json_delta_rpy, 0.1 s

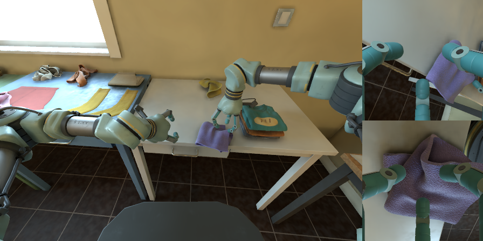R 573 -193 864, 0 -1 -100, -86 52 0, 44, tips 0 -30 147, 26 15 147, -26 15 147. L 516 45 905, 69 -33 -64, 58 -28 77, 50, tips 0 33 146, 29 -16 147, -29 -17 147. Base. Head 0 41. Camera 111 0 1302, 75 0 -66, 0 -100 0

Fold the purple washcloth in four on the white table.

{"right": {"position": {"x": 0.3, "y": 0.1, "z": -3.9}, "rotation": {"roll": 0.2, "pitch": 0.2, "yaw": -0.7}}}
